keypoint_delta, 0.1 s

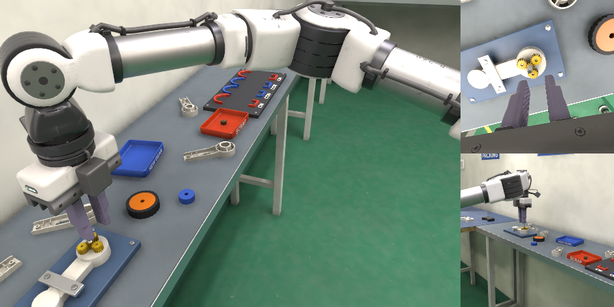R -202 342 336, -1 100 0, 45 0 89, 21. Camera 424, -2 56 83, 100 3 0

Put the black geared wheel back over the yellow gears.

R506495524503501459497501539
